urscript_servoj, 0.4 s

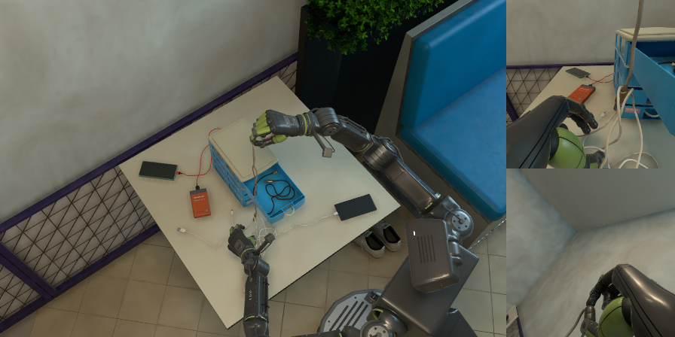R joints 102 9 -42 64 76 -39 1, 594 76 624, 53 73 -44, 27 35 90, 0, tips 18 38 107, 20 50 108, 7 45 63, -10 43 56, -22 42 51. L joints 86 48 -103 99 37 -27 100, 595 121 82, 19 -57 -80, -98 -9 -17, 32, tips 15 -23 125, 24 -70 125, 7 -70 125, -10 -41 66, -21 -39 60. Torso joints 307. Base. Camera 83 658 1812, 33 -38 -86, -78 -63 -2
servoj([1.7852, 0.1599, -0.7291, 1.1170, 1.3325, -0.6850, 0.0166]) # right
rq_move(255) # right
set_thumb([0.018, 0.038, 0.107]) # right
set_index([0.020, 0.050, 0.108]) # right
set_middle([0.007, 0.045, 0.063]) # right
set_ring([-0.010, 0.043, 0.056]) # right
set_little([-0.022, 0.042, 0.051]) # right
servoj([1.5020, 0.8412, -1.8038, 1.7283, 0.6540, -0.4745, 1.7427]) # left
rq_move(170) # left
set_thumb([0.015, -0.023, 0.125]) # left
set_index([0.024, -0.070, 0.125]) # left
set_middle([0.007, -0.070, 0.125]) # left
set_ring([-0.010, -0.041, 0.066]) # left
set_little([-0.021, -0.039, 0.060]) # left
set_torso([0.307])
set_base([0.000, 0.000, 0.0000])

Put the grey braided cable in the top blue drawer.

set_thumb([0.019, 0.048, 0.102]) # right
set_index([0.021, 0.041, 0.101]) # right
set_ring([-0.010, 0.044, 0.055]) # right
set_little([-0.022, 0.042, 0.050]) # right
servoj([1.4862, 0.8398, -1.7916, 1.7378, 0.6312, -0.4860, 1.7570]) # left
rq_move(200) # left
set_thumb([0.015, -0.029, 0.125]) # left
set_index([0.024, -0.066, 0.125]) # left
set_middle([0.007, -0.065, 0.125]) # left
set_little([-0.021, -0.039, 0.059]) # left
